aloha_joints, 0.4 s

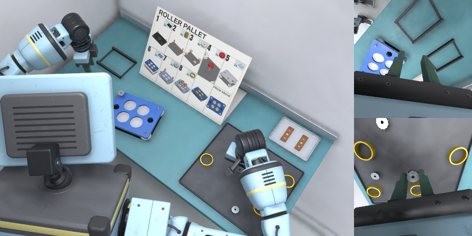R joints 123 101 -80 123 97 -100 -136, 331 -494 94, 1 0 -100, 36 93 1, 24. L joints 138 11 -94 57 104 -99 144, 621 88 180, 0 1 -100, 99 13 0, 36. Torso joints 356. Base. Camera -142 -366 1231, 49 9 -87, 14 -99 -2
[2.406, 0.192, -1.633, 0.992, 1.815, -1.729, 2.512, 0.33, 2.144, 1.758, -1.388, 2.148, 1.688, -1.750, -2.370, 0.22, 0.356, 0.000, 0.000, 0.000]

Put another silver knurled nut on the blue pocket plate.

[2.321, 0.022, -1.676, 0.916, 1.799, -1.616, 2.600, 0.33, 2.118, 1.523, -1.348, 2.245, 1.725, -1.746, -2.334, 0.00, 0.355, 0.000, 0.000, 0.000]
